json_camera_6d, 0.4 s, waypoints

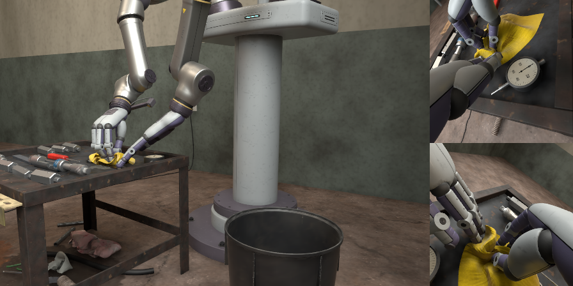R -285 41 955, 4 100 -2, -35 0 -94, 0, tips 19 48 134, 24 66 139, 6 60 138, -12 52 132. L -136 62 923, 12 98 16, 99 -13 3, 33, tips 61 -114 82, 33 -159 106, 6 -170 111, -22 -160 106. Camera 211, 0 -99 -15
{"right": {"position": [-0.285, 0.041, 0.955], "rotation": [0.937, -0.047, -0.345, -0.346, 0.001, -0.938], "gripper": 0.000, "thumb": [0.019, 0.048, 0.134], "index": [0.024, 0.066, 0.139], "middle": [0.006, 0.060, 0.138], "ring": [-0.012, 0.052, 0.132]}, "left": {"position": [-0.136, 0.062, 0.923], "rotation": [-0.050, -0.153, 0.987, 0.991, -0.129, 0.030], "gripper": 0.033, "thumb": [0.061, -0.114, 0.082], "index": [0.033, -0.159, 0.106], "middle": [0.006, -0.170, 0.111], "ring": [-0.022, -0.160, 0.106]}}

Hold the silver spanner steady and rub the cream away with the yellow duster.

{"right": {"position": [-0.291, 0.044, 0.958], "rotation": [0.937, -0.048, -0.347, -0.347, 0.000, -0.938], "gripper": 0.001, "thumb": [0.021, 0.075, 0.120], "index": [0.022, 0.041, 0.128], "middle": [0.005, 0.050, 0.132], "ring": [-0.012, 0.051, 0.131]}, "left": {"position": [-0.130, 0.066, 0.924], "rotation": [-0.052, -0.155, 0.987, 0.984, -0.178, 0.024], "gripper": 0.019, "thumb": [0.062, -0.114, 0.082], "index": [0.034, -0.159, 0.105], "middle": [0.005, -0.160, 0.121], "ring": [-0.023, -0.160, 0.106]}}
